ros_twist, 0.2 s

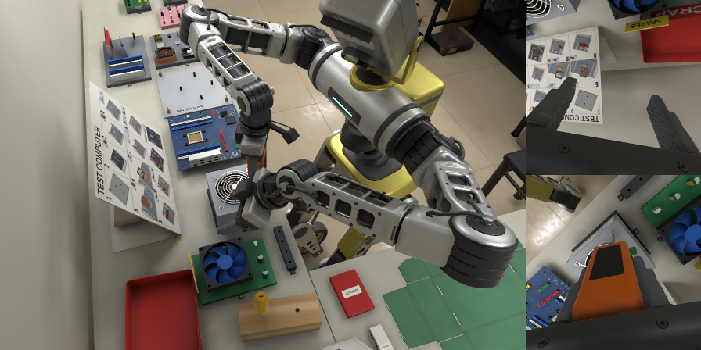R 317 -43 250, 0 0 -100, 65 76 0, 42. L 447 74 288, 47 -45 -76, 69 72 0, 80. Base. Camera 603 490 996, -30 -53 -80, -87 50 -1

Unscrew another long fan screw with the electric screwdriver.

right_twist: {linear: {x: 0.006, y: -0.002, z: 0.088}, angular: {x: 0.00, y: 0.00, z: 0.00}}
right_gripper: {position: 0.032}
left_twist: {linear: {x: 0.000, y: 0.000, z: 0.000}, angular: {x: 0.00, y: 0.00, z: 0.00}}
left_gripper: {position: 0.080}
cmd_vel: {linear: {x: 0.000, y: 0.000}, angular: {z: 0.00}}
